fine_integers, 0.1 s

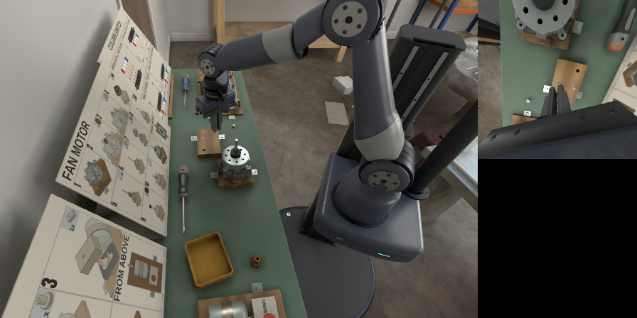R 12 -480 88, 0 0 -100, 85 -53 0, 5. Base. Camera 592 -210 652, -63 -20 -75, -36 93 5
1178,-47991,8779,27431,15283,56,543,0,0,0

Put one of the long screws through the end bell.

1959,-46882,13030,27292,15677,-18,0,18,13,0
